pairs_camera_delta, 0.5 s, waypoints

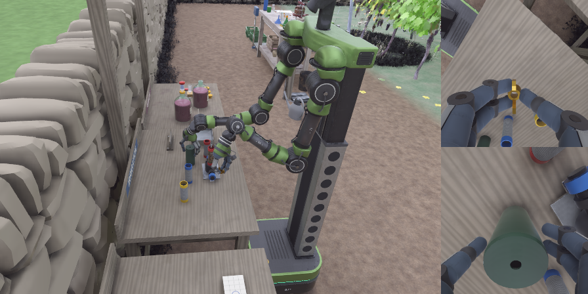R -186 27 1926, -4 83 56, 91 26 -33, 68, tips 0 -43 145, 12 42 146, -12 41 147. L 3 111 1500, -3 83 56, -78 33 -54, 5, tips 0 14 144, 12 -9 146, -12 -7 145. Base. Camera 2016, 4 -83 -56

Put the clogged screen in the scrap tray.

R: position x=+18 y=-108 z=-83 rotation rx=+0.1 ry=-2.8 rz=-1.9 grip=+1 thumb thumb_x=+0 thumb_y=+0 thumb_z=+0 index index_x=+0 index_y=+0 index_z=+0 middle middle_x=+0 middle_y=+0 middle_z=+0 | L: position x=+0 y=+0 z=+0 grip=-5 thumb thumb_x=+0 thumb_y=-11 thumb_z=-5 index index_x=+0 index_y=+14 index_z=-7 middle middle_x=+0 middle_y=+8 middle_z=-4 | base forward=+0 left=+0 turn_left=+0.0
